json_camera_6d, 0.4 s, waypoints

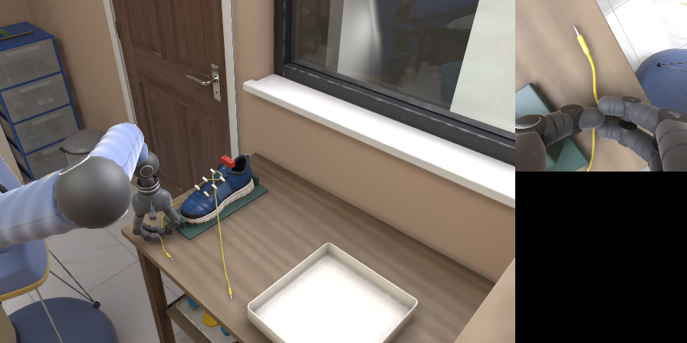R -300 193 1350, 2 81 59, -98 12 -13, 0, tips 0 -8 158, 15 6 160, -15 5 159. Base. Camera 961, -2 -81 -59
{"arm": {"position": [-0.300, 0.193, 1.350], "rotation": [0.178, 0.577, -0.797, -0.984, 0.120, -0.132], "gripper": 0.000, "thumb": [0.000, -0.008, 0.158], "index": [0.015, 0.006, 0.160], "middle": [-0.015, 0.005, 0.159]}, "base": [0.000, 0.000, 0.000]}

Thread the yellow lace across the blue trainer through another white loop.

{"arm": {"position": [-0.309, 0.145, 1.315], "rotation": [0.178, 0.605, -0.776, -0.983, 0.140, -0.117], "gripper": 0.000, "thumb": [0.000, -0.002, 0.154], "index": [0.015, 0.001, 0.157], "middle": [-0.015, 0.000, 0.156]}, "base": [0.000, 0.000, 0.000]}
